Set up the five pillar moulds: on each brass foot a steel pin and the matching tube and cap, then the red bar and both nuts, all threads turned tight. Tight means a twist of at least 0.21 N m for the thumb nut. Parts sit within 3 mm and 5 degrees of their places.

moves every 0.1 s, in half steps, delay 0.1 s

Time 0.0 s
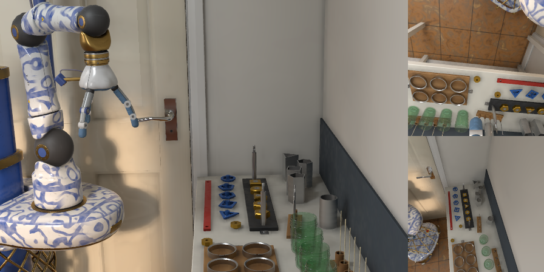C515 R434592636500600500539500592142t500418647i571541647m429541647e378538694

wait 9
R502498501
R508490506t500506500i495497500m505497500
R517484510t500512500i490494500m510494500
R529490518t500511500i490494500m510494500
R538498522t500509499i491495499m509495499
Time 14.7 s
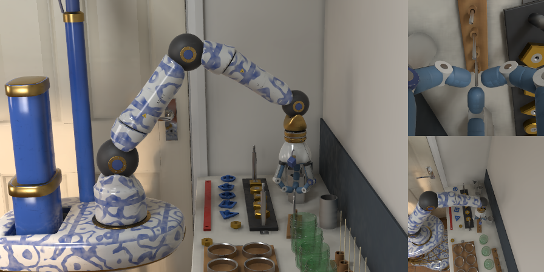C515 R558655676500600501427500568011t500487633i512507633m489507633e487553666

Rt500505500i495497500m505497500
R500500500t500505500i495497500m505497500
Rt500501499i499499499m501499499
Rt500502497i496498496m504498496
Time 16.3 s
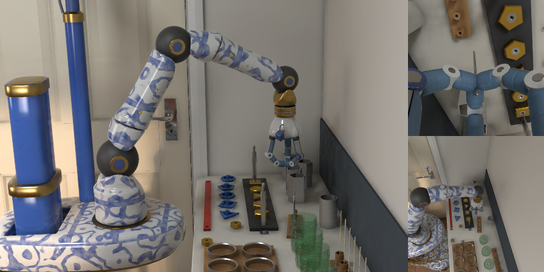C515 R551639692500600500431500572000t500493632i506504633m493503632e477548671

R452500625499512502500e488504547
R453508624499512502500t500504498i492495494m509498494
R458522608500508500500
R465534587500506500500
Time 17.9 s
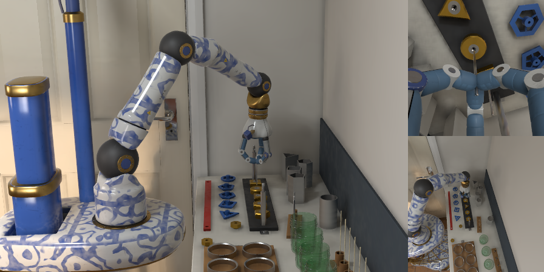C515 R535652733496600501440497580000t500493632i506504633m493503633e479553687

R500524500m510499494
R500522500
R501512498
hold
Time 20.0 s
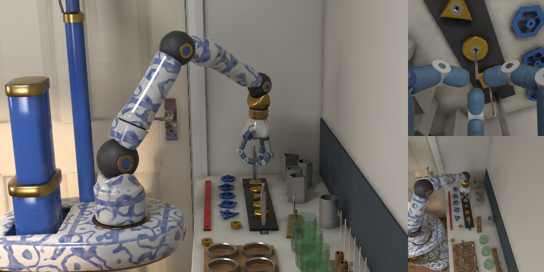C515 R535649732496600501439497579016t500484632i514508633m486508633e479553687

R528452414501494498500
R534470390501492498500
R537484385498490499500
R537492383498490499500
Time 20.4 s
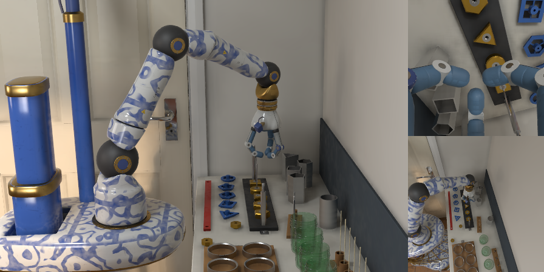C515 R542640712498600502435497576016t500484632i514508633m486508633e476549678

R537498383499490497500e502496470
R537504383499492497500
R537510385497492497500
R535518393497492497500
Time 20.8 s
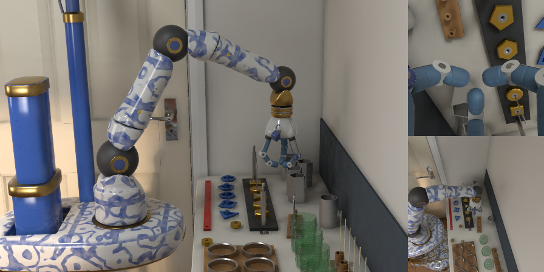C515 R550640686499600502430498571016t500484632i514508633m486508633e476548670

R530530410499494497500
R521538439
R510540469498498499500
R502530490
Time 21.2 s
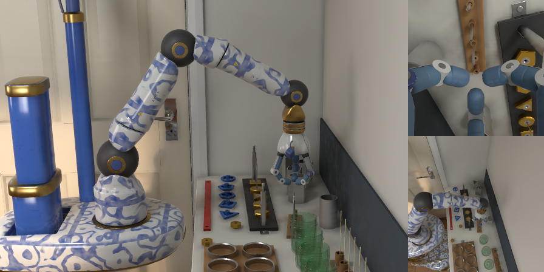C515 R556647669500600501427499569016t500484632i514508633m486508633e482550664

hold
hold
R499500502
hold
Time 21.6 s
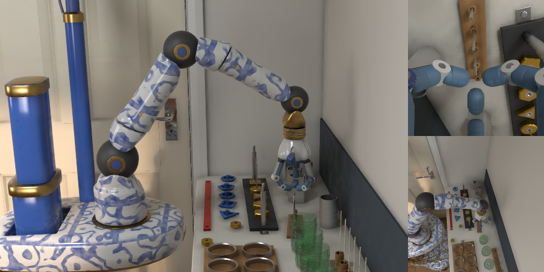C515 R556650669500600501427500568016t500484632i514508633m486508633e483551664

R500506500
R500520500
R502530501t500505500i495497499m504498500
R502532501
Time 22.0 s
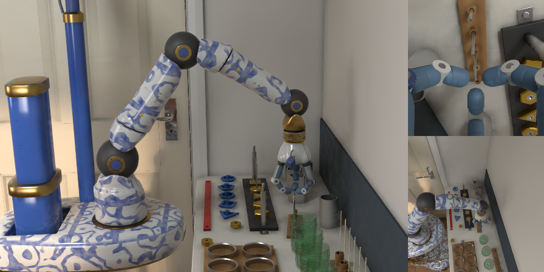C515 R556653669500600501427500568016t500484632i514508633m486508633e484552664

R500524500t500505500i495497500m504498500
R498512499t500504500i496498500m505497500
Rt500504500i496498500
Rt500504500i495497500m505497500
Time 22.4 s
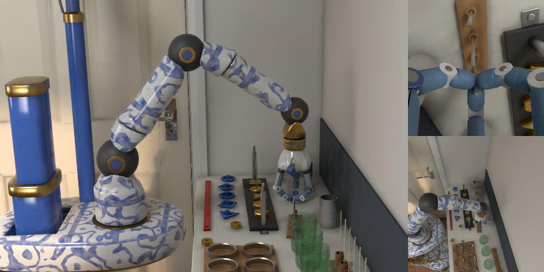C515 R556658669500600501427500568003t500491632i508505633m492505633e486553664

Rt500501500i499500499m501500499
Rt500501498i497498497m503498497
Rt500503497i495497495m506497495
Rt500505496i493496494m507496494
hold
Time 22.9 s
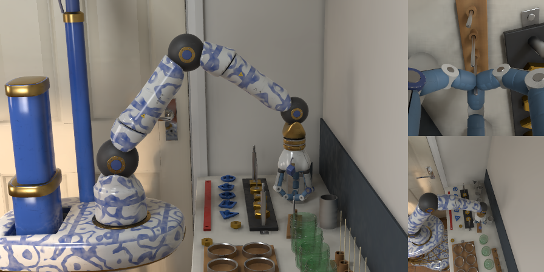C515 R556657669500600501427500568000t500492632i507504632m493504633e486553664

R500490500m507496495
R500472500t500504498
R498450505500502500500
R493432516500506500500
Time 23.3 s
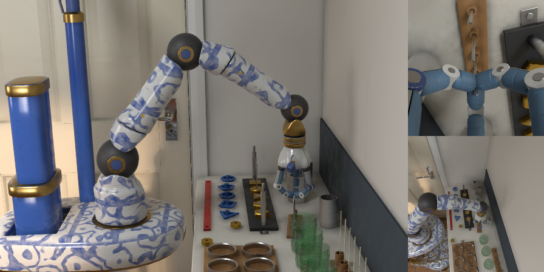C515 R556655669501600501427500568000t500493631i507503632m493504632e485552664

R481430542499510502500
R465440577498516504500
R457460601498520504500
R452478610499522502500
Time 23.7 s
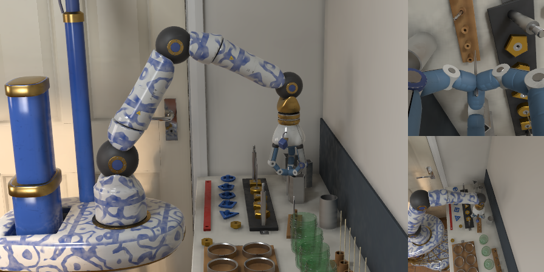C515 R552640678500600500433500574000t500493631i506503632m493504632e477548667

R452492612501524503500
R452502612500524504500
R456516603498520504500
R461532586499514502500
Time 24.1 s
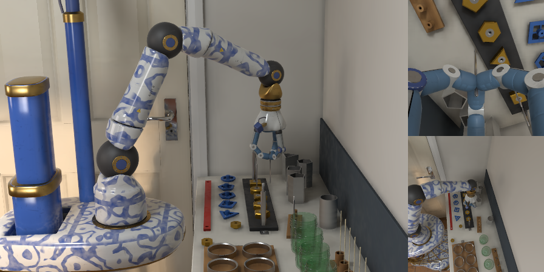C515 R541638703498600499447500585000t500493631i506503632m493504632e472546674

R474540558502510501500e504508530
R487540529502506501500
R496530509
R500514500
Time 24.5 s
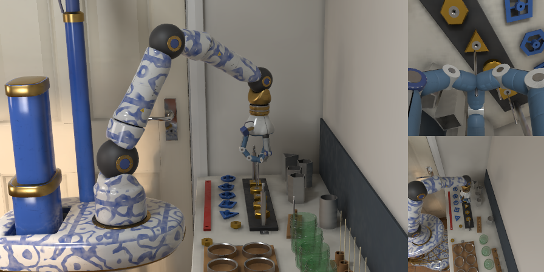C515 R535646717497600499454500589000t500493631i506503632m493504632e473548680

hold
R500500500
hold
R500502500503502499500
R500504500506502496500
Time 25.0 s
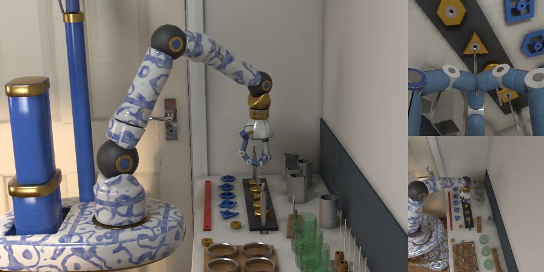C515 R535648717497600499454500589000t500493631i506503632m493504632e474548680

R500510500506500496500
R499518497
R501524498
R500524500t500503498i493498495
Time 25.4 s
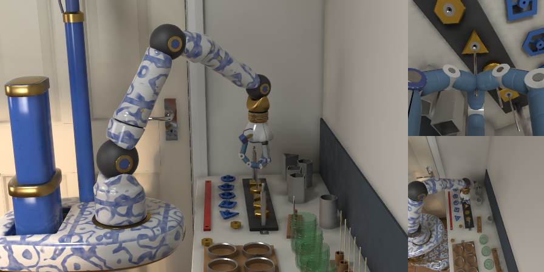C515 R535650717499600502455497589000t500493631i506503632m493504632e474548680

R498524499
R500522500
R500518500
hold
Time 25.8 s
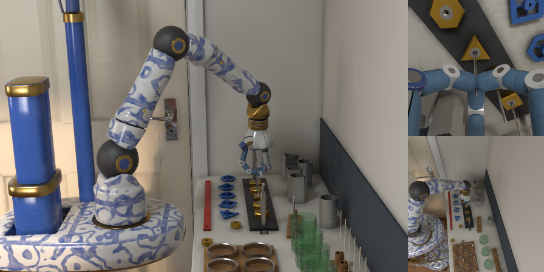C515 R535656717499600502455497589000t500493631i506504632m493504632e476549681

hold
hold
Rt500502499i496498498m504498497
Rt500500501i499500500m501500500
Rt500499500i501500500m499500500
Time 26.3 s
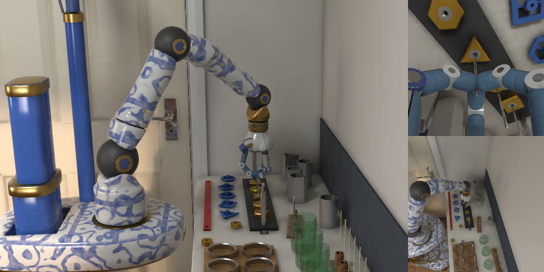C515 R535657717499600502455497589000t500493631i506504632m493504632e476550681

Rt500498500i502501500m499501500
Rt500498499i502501499m498501499
Rt500497499i502502499m498501499
Rt500494500i505503500m495503500
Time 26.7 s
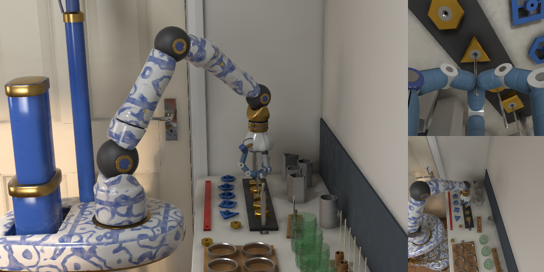C515 R535657717499600502455497589003t500491631i508505632m491505632e476550681

hold
Rt500496501i504502501
Rm498501500
R500490500
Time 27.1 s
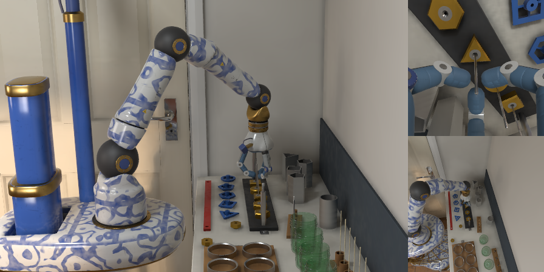C515 R535657717499600502455497589014t500485632i513508632m487508633e476550681

R500470500
R505448489
R511432470500498500500
R520436441500494500500
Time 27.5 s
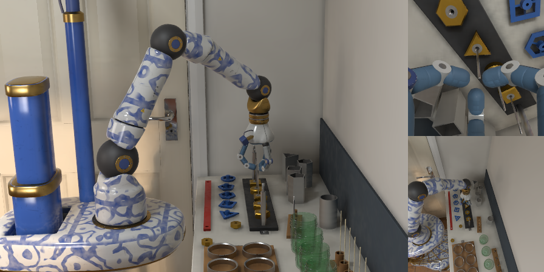C515 R535648715499600502455497589015t500484632i513508633m486508632e474548679

R533454407498492499500
R543472386498490499500
R544488379498488499500
R544498377498488499500
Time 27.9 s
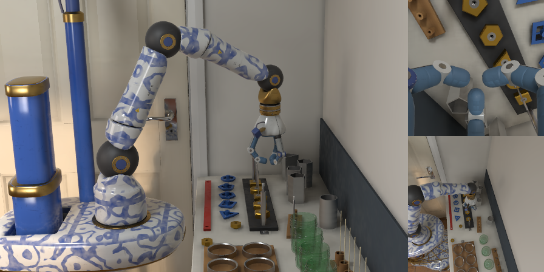C515 R543639694500600502448498586016t500484632i513508633m486508632e471545672

R544506377498488499500
R540518387498490499500
R535530404498492499500
R524540432
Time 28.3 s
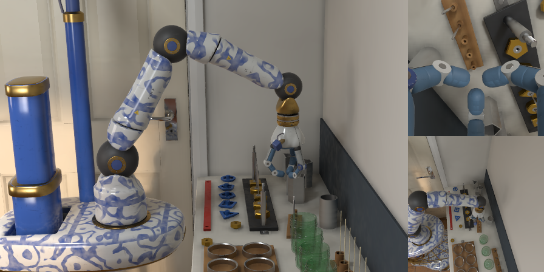C515 R553642668500600502441498581016t500484632i513508633m486508632e477547664

R514544465498498499500
R503534488e513508506
hold
R499502502
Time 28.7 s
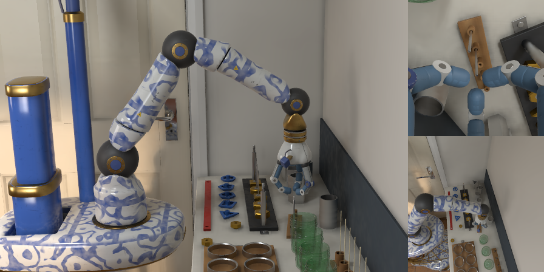C515 R555650661500600501440499580016t500484632i513508633m486508632e483551662

hold
hold
R499514502
R500528500t500503500i498498500m502499500
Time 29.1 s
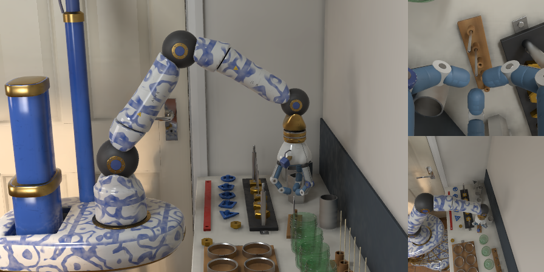C515 R555650661500600501440499580016t500484632i513508633m486508632e483551662

R500532500t500505500i496497500m504498500
R500528500
R500518500499500497500t500504500i496498500m504497500
R500508500t500504500i496498500m504497500
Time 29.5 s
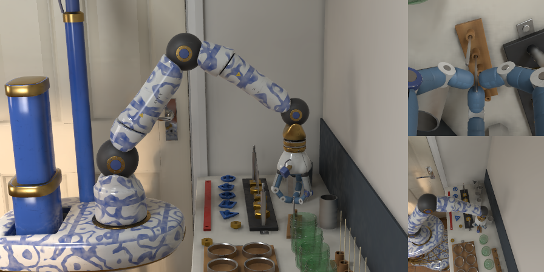C515 R555657661500600501440499580007t500489632i510506633m489506633e485552662

Rt500504500i496498500m504497500
Rt500504500i496497500m504498500
Rt500500499i499499499m501500499
Rt500502498i496498496m504498496
Rt500504497i494497494m506496494
